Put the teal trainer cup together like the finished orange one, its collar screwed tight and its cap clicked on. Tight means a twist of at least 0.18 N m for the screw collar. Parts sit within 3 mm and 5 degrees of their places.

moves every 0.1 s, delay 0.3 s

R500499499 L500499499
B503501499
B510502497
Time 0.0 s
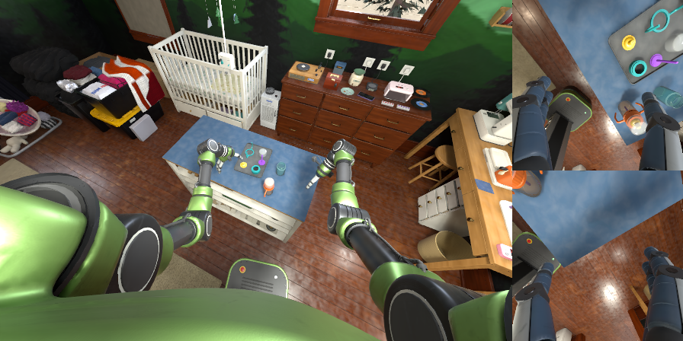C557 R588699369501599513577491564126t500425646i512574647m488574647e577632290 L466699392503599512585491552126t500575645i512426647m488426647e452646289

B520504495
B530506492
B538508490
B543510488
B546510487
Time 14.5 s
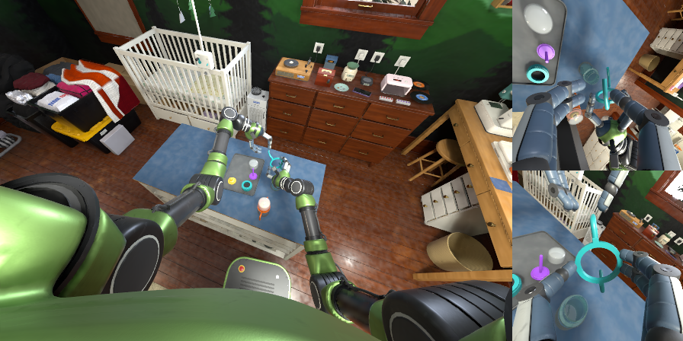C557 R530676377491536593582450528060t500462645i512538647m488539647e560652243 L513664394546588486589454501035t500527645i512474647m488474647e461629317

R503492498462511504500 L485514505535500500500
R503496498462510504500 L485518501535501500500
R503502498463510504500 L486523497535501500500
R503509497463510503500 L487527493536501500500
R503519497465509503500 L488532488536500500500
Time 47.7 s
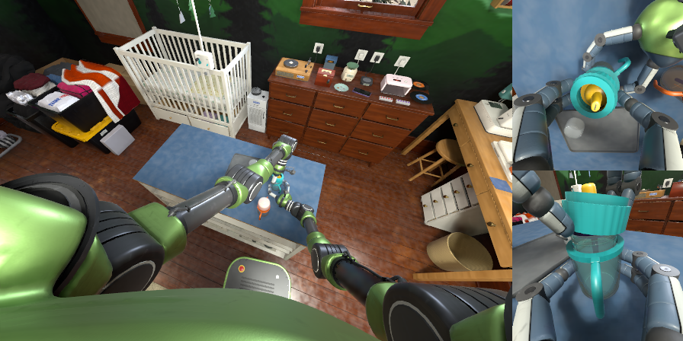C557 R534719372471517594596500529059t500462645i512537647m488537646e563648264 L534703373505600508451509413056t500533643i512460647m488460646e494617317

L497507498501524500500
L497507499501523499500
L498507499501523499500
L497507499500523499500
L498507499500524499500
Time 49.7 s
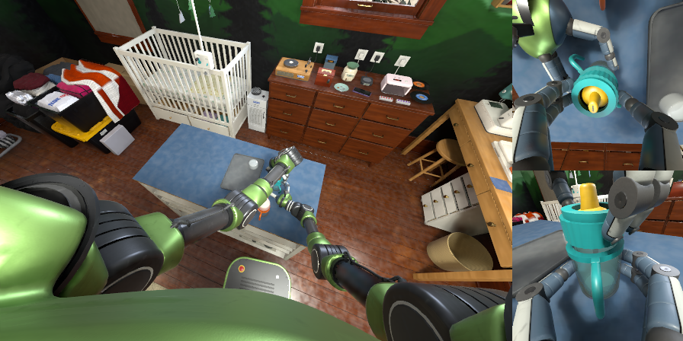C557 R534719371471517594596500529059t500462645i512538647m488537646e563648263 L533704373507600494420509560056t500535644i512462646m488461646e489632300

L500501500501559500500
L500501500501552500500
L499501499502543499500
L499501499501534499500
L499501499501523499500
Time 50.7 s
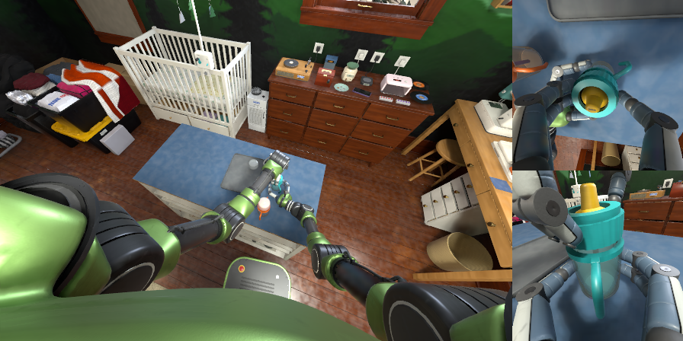C557 R534719371471517594596500529059t500462645i512537647m488537646e563648263 L534704374497600492536509593056t500535644i512462646m488461646e479641292

hold
hold
hold
L499501498500501500500t500474493i500521496m500522496
L499502498500502500500t500489498i500509499m500509499
L499502498500503500500t500501500i500499500m500499500
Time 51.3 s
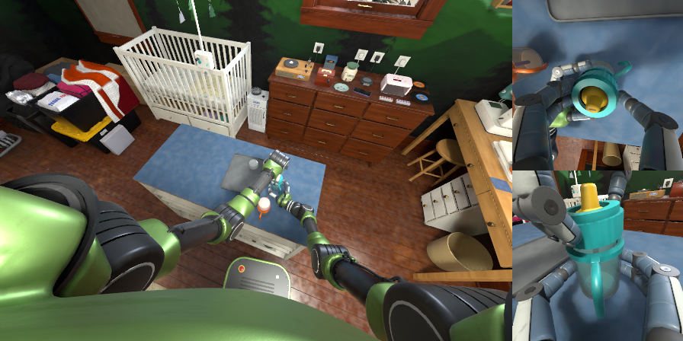C557 R534719371471517594596500529059t500462645i512537647m488537646e563648263 L534704374497600492537509592056t500535644i512462646m488461646e479641292

Lt500502500i500498500m500498500
L498501498500494500500t500502500i500497500m500497500
L498500498500483500500t500503500i500496500m500496500
L498499497500472500500t500509500i500493500m500493500
L498499497500463500500t500510501i500495500m500495500
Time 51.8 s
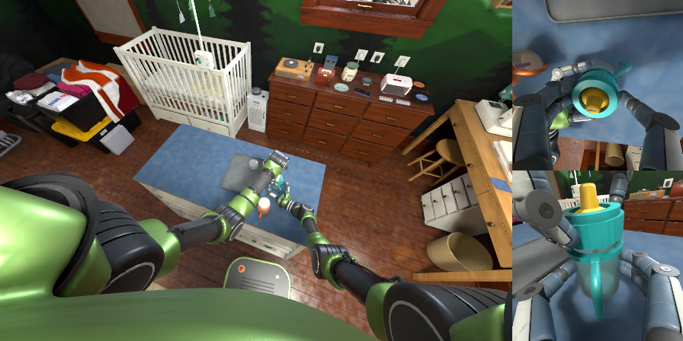C557 R534719371471517594596500529059t500462645i512537647m488537646e563648263 L533705373496600492539509591061t500538644i512460646m488459646e478641292

L498499497500453500500t500509501
L499499498501446500500t500503501
L500499498501439500500
L500499498501434501500t500498500
Rt500530492i500473493 L500499498500432501500
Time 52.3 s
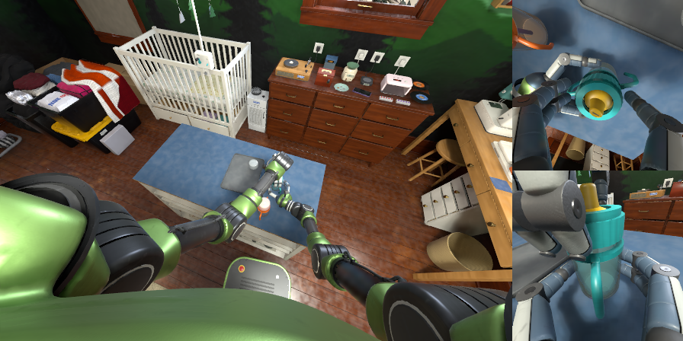C557 R534719371471517594596500529059t500462645i512537647m488537646e563648263 L533705372501599490492510599078t500549645i512454646m488453646e480641292

L501499498500431501500
L500499499500431501500
L500498499500431501500
L498498499500431501500
L498498499499431501500
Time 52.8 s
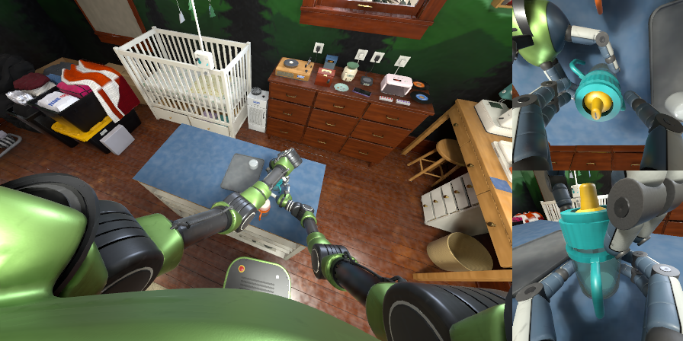C557 R534719371471517594596500529059t500462645i512537647m488537646e563648263 L533705372509600495414510550077t500548645i512454646m488453646e488634298

L498498499499431500500
L498498499499431500500
L499499498499431500500
L499498498499431500500
L499498498499430500500
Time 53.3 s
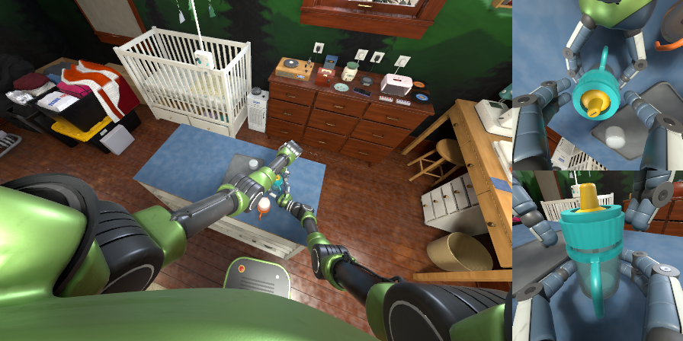C557 R534719371471517594596500529059t500462645i512537647m488537646e563648263 L533705372509600504408509463077t500548645i512454646m488453646e495622310

L499498498500430500500
L499499499500431500500
L499500498500431499500
L499499499499431499500
L499499498499430499500
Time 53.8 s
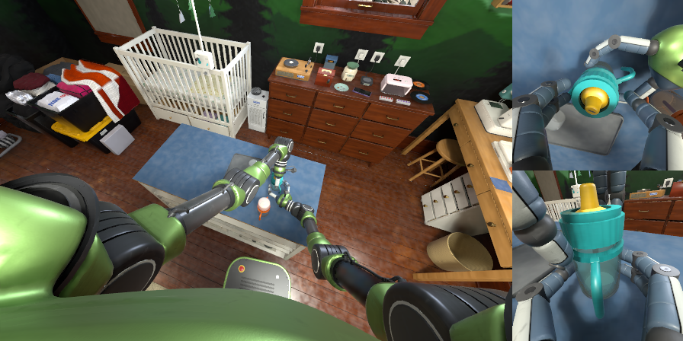C557 R534719371471517594596500529059t500462645i512537647m488537646e563648263 L534705372500600509493509401077t500548645i512454646m488453646e491620315

L499499499500430499500
L500500498500431499500
L500499499500434499500
L500499499500437499500
L500499499501444499500
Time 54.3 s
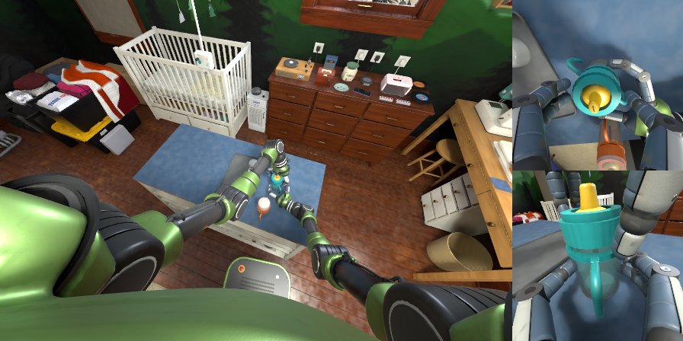C557 R534719371471517594596500529059t500462645i512537647m488537646e563648263 L533705372492600505581509442077t500548645i512454646m488453646e482632306

L500499499501452499500
L500499499501462499500
L500499499501472500500
L500500499501483500500
L500499499
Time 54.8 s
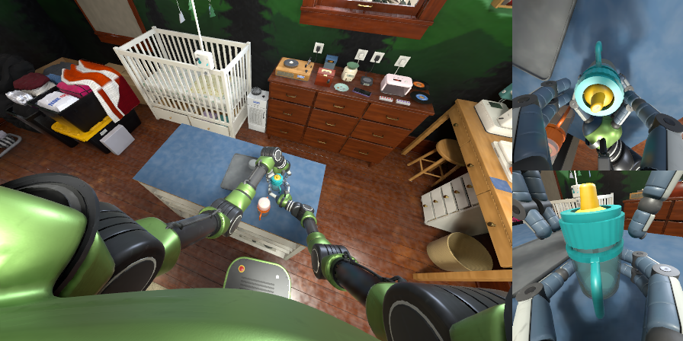C557 R534719371471517594596500529059t500462645i512537647m488537646e563648263 L533705372492600497597509522077t500548645i512454646m488453646e477640296

L500499499500498500500
hold
hold
hold
L499500501500501500500t500491500i500509500m500509500
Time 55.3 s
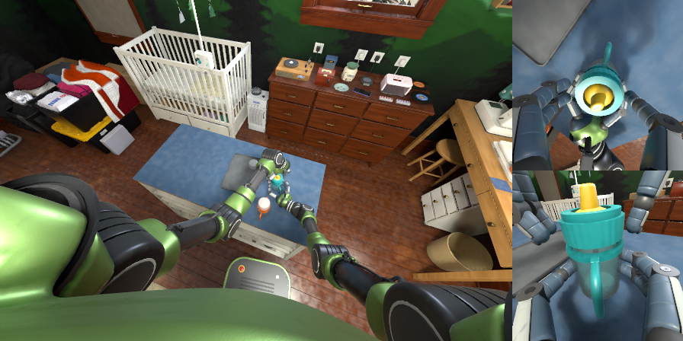C557 R534719371471517594596500529059t500462645i512537647m488537646e563648263 L534705372492600496591508541077t500548645i512454646m488453646e476641293

L499500502500502500500t500487500i500512500m500513500
L500500502500503500500t500488500i500512500m500512500
L500499501500504500500t500494500i500504500m500504500
L499499500500508500500t500485497i500510499m500508499
L499499499501515500500t500474493i500519496m500517497
L499499499500525500500t500471492i500522496m500520496
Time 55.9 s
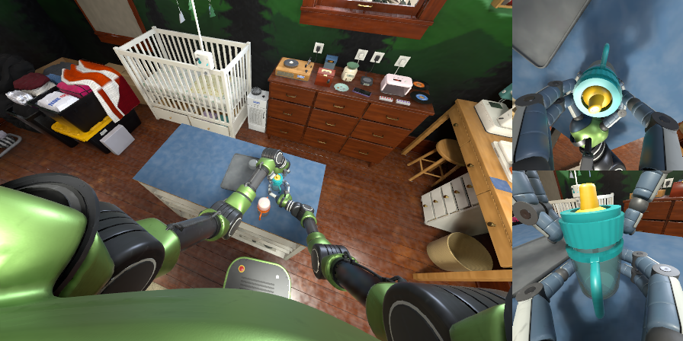C557 R534719371471517594596500529059t500462645i512537647m488537646e563648263 L534705372492600496592509538059t500539646i512463647m488464646e477641294

L499499499500534500500t500469491i500526494m500524495
L499499499500544500500t500470491
L499499499500552500500t500471492i500524494m500522495
L499499499500559500500t500472493i500523495
L499499499500564500500t500473493m500520496
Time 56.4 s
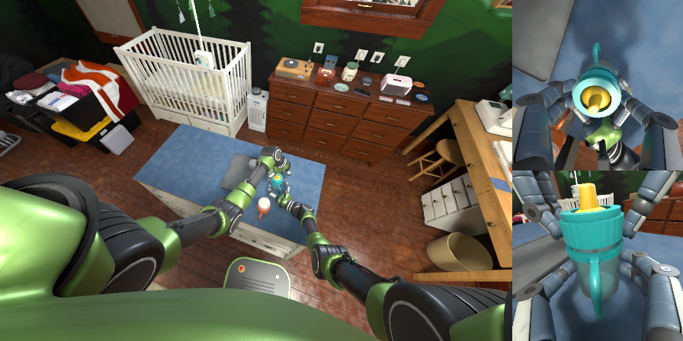C557 R534719371471517594596500529059t500462645i512537647m488537646e563648263 L534705372491600499599509508056t500537645i512463646m488464646e477639297

L499499499499566500500t500474493i500522495
L499499499499567500500
L499499499499568500500
L499499499499568500500t500474494m500519496
L499499499499568500500i500521496
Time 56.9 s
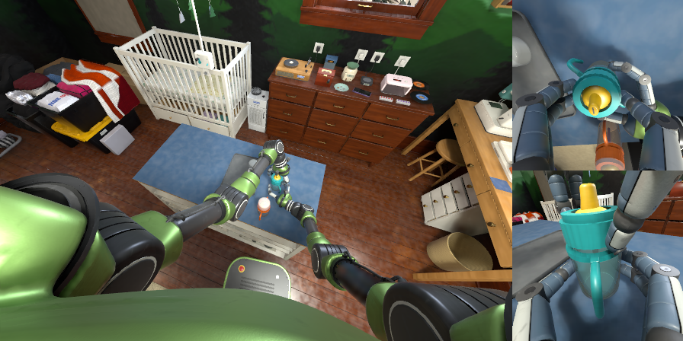C557 R534719371471517594596500529059t500462645i512537647m488537646e563648263 L534705373493600507570510429056t500537645i512463646m488464646e482632306

L499499498499567501500
L499499498499567501500
L499499498500567501500
L499499498500568501500
L499500498500568501500
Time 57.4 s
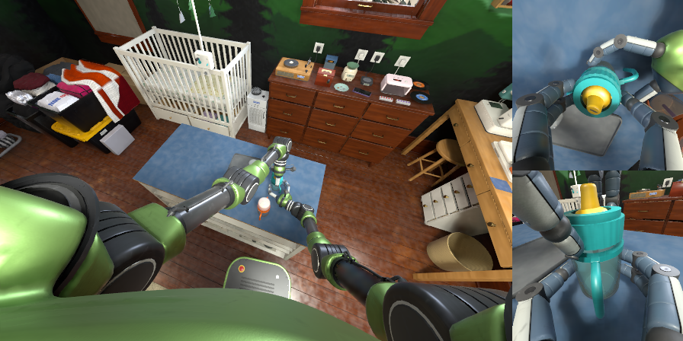C557 R534719371471517594596501529059t500462645i512537647m488537646e563648263 L533706373502600509480509402056t500537645i512463646m488464646e491619316

L499500498500568501500
L499500498500568501500
L499500498500567501500
L499500498500567501500
L499500499501565501500
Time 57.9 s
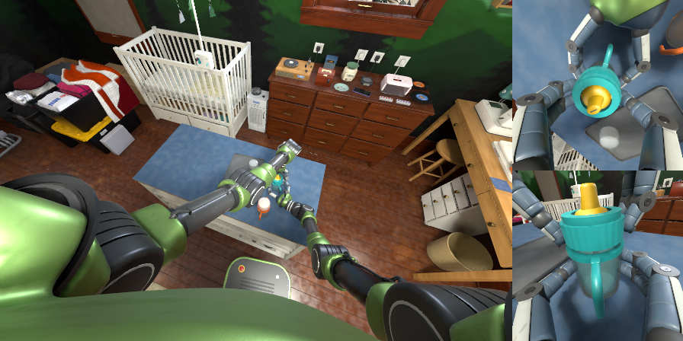C557 R534719371471517594596501529059t500462645i512537646m488537646e563648263 L533706373509600503408509462056t500537645i512463647m488464646e496619313

L499500499501562500500
L499500499501555500500
L499500498501548500500
L499500498501538500500
L499500499501529500500
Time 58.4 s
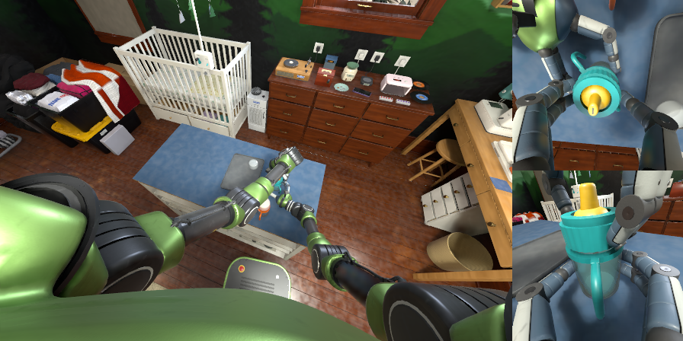C557 R534719371471517594596500529059t500462645i512537646m488537646e563648263 L533706373508600495415509552056t500537645i512463647m488464646e491630302

L499500499500522500500
L499500499500519500500
L499500499500517500500
L499500499500517500500
L498500498500516500500
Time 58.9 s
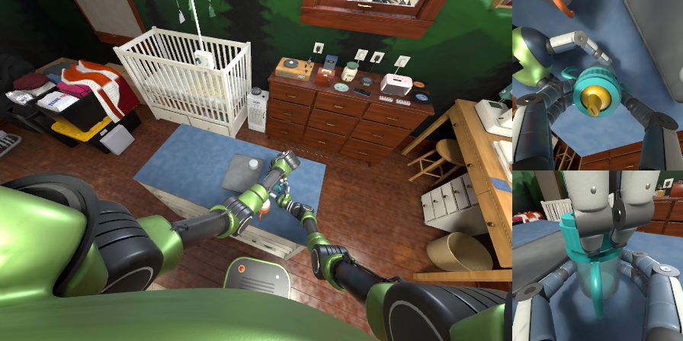C557 R534719371471517594596500529059t500462645i512537646m488537646e563648263 L534706373504600492449509586056t500537645i512463647m488464646e486636296

L498500498500516500500
L498500498500516500500
L499500499500517500500
L499500499500517499500
L499500499500517499500
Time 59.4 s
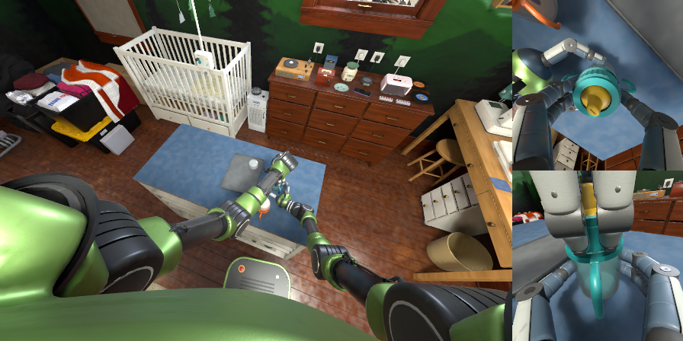C557 R534719371471517594596500529059t500461645i512537646m488537646e563648263 L534706373502600492471509595056t500537645i512463647m488464646e484638294

L498500499500517500500
L498500499500516500500
L498500499500516500500
L498500499500516500500
L499500498500517500500
